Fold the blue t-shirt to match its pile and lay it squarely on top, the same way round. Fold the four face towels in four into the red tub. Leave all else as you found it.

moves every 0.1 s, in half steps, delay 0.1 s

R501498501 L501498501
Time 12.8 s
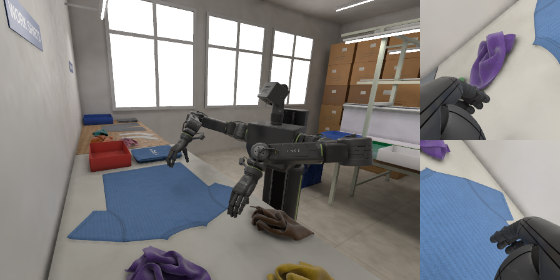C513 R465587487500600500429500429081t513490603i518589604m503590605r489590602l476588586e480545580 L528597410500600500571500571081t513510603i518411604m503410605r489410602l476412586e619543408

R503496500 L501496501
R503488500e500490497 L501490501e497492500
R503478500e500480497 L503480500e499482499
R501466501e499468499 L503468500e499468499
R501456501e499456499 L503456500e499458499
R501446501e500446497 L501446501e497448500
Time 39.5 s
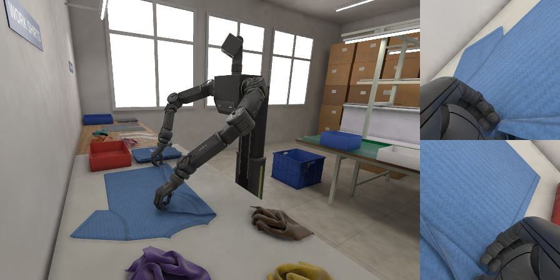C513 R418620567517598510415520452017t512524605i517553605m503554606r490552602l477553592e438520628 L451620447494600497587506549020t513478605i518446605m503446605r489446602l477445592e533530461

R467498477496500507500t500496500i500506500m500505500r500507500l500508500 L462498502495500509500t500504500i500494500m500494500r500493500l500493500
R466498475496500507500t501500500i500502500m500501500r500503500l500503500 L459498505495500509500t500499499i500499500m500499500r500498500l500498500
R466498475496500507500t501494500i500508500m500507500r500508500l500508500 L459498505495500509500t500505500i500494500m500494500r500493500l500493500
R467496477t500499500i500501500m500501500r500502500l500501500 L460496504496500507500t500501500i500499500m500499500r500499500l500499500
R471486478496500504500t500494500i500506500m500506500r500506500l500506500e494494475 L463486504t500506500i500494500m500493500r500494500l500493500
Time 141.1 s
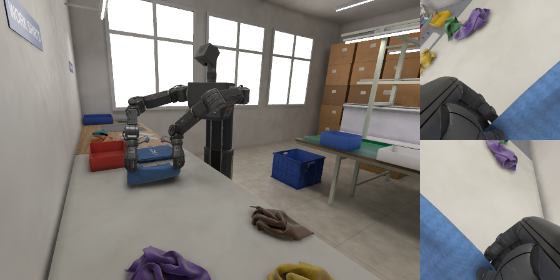C513 R405597499498600506519507402002t514535602i517550605m504549605r489545603l477546592e383523586 L457597507499600505481495598004t514467603i518451606m503452605r489456603l477455592e507508500

R499442530499524499500 L503440486499524499500e518444490
R501440531500526500500 L504440484499524499500e520438491
R501438531499524501500 L503440486497524500500e521438492
R501438531499526501500 L501440484499526501500e523444494
R502440532497526500500 L501440484499526501500
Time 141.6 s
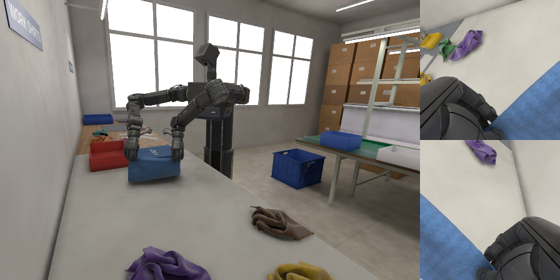C513 R405586504499600506503506400002t514535602i517550605m504549605r489545603l477546592e380519594 L457586504500600504497496600004t515467603i518451606m503452605r489456603l477455592e511496498

R503440531497526500500m500495498 L500440486500526500500
R505438530497524500500 L500440486499524499500
R503440528499524501500 L498440487497524500500
R503440528500522500500i500488496 L497440486497524500500
R505442527500522500500 L497440486499522501500
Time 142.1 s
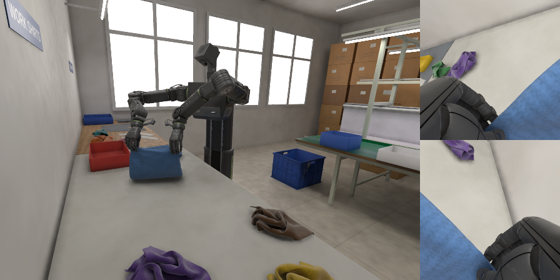C513 R405574510500600503485503401002t514535602i517550605m503549605r489545603l477546592e378515600 L456574501501600502515498599003t515467603i518451606m503452605r489456603l477455592e517486497

R506442525497522500500t501515494 L497442489499522501500m501505498e527460501
R508444524497520500500 L497444489499520501500
R508446524499518501500r500498499l500499500 L497446492499520501500
R506448523499516501500i499487495m500494498 L497448492499518501500
R508450521499516501500t501516493e497478509 L497448494499516501500l500501500
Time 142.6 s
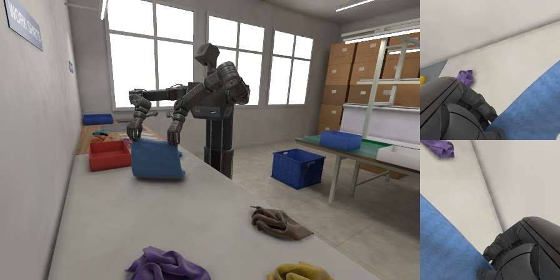C513 R405563515500600502471502404002t514535603i518550606m503549605r489545603l476545592e377511604 L455563498500600501529499596003t515467603i518451606m504452605r489456603l477455592e523479497

R506452520499514501500 L497450494497514500500
R506452517500514500500 L498454496499512499500
R506456514500512500500 L498456496500510500500
R506458511 L499458499500508500500
R504460510499506501500 L500460500499506501500e513478507
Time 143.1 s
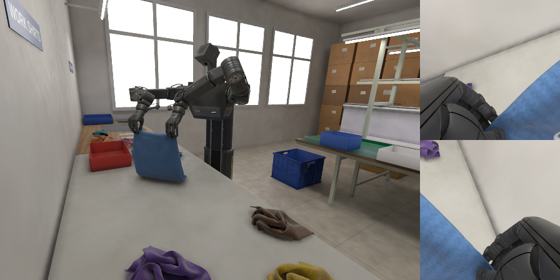C513 R406553518500600501461501408002t514534603i518549606m503548605r489544602l476545592e377508606 L453553497500600501539499592003t515467603i518451606m504452605r489457603l477456592e527474497

R504464510499504501500r500498500 L500464500499506501500e509478508
R503466508 L500466503
R502468507 L502470504
R502474504 L503476503
L503486503
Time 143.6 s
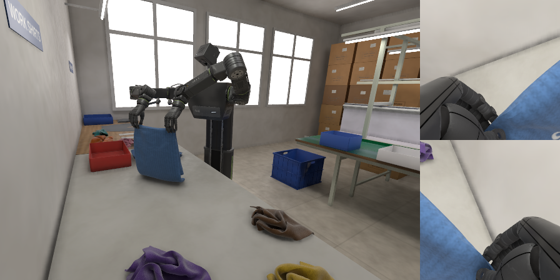C513 R406547520500600500460500408002t514534603i518549606m503548605r489544603l476545592e377506607 L453547497500600500541500591003t515467603i518451606m504452605r489457602l477456592e529470499

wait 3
R504498501
L504498501
R504492501 L504492501
R504478501e501480499 L504478501e499482501
R504460501e501462499 L504460501e499464501
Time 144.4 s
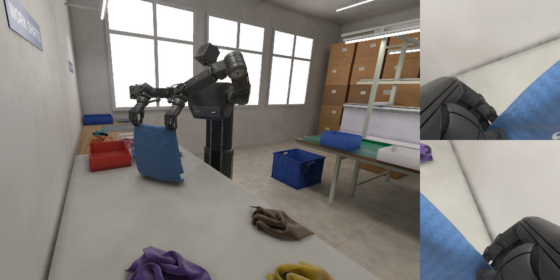C513 R406545520500600500460500408002t514534603i518549606m503548605r489544603l476545592e377505607 L453545497500600500541500591003t515467603i518451606m504452605r489457602l477456592e530469499

R503442503e500446497 L504442501e499448501
R503434503e500442497 L504434501e500444500
R501434501e500442497 L504434501e500442500
R503444500e500444497 L503446500e496446499
R503462500e500456497 L501464501e493460499
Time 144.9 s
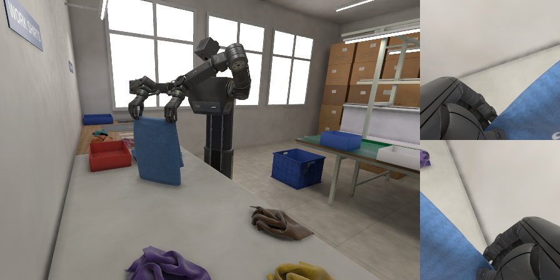C513 R406534520500600500460500408002t514534603i518549606m503548605r489544603l476545592e377494607 L453534497500600500541500591003t515467603i518451606m504452605r489457602l477456592e530457499

Le494478497
hold
L504496501
Lr500501500
hold
